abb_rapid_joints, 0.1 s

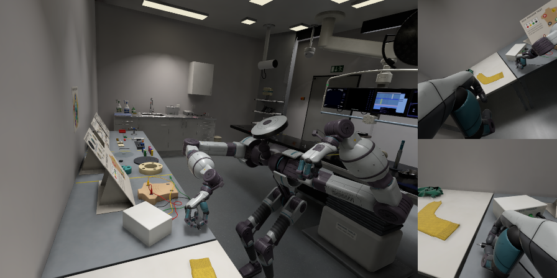R joints 130 17 -97 102 48 -64 117, 783 225 35, 9 50 -86, 99 -16 1, 0, tips 25 45 133, 28 70 136, 9 55 83. L joints 149 98 -59 124 101 -103 29, 430 496 334, 0 0 -100, -100 -1 0, 9, tips 24 -37 133, 26 -79 135, 8 -54 93. Torso joints 284. Base. Camera 1234 968 663, -52 -82 -22, -85 52 9
T_ROB_R: MoveAbsJ [130.0,17.1,-96.6,101.6,48.1,-64.2,116.8], vmax, fine, tool0;
T_ROB_R: g_MoveTo 0.0;
T_ROB_R: Set_thumb [24.8,44.7,132.8];
T_ROB_R: Set_index [27.6,70.5,135.5];
T_ROB_R: Set_middle [9.0,54.9,83.4];
T_ROB_L: MoveAbsJ [149.2,97.5,-59.4,124.4,100.9,-102.8,28.7], vmax, fine, tool0;
T_ROB_L: g_MoveTo 8.8;
T_ROB_L: Set_thumb [24.5,-37.4,132.7];
T_ROB_L: Set_index [26.2,-79.3,135.1];
T_ROB_L: Set_middle [8.0,-54.0,92.9];
Set_torso [284.1];
Set_base [0.0,0.0,0.0];

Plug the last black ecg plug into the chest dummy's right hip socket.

T_ROB_R: MoveAbsJ [133.3,18.5,-97.0,105.2,49.9,-67.2,112.5], vmax, fine, tool0;
T_ROB_R: g_MoveTo 0.3;
T_ROB_R: Set_thumb [25.8,51.7,130.3];
T_ROB_R: Set_index [28.6,64.5,132.0];
T_ROB_R: Set_middle [9.0,54.9,82.0];
Set_base [0.2,0.1,0.0];
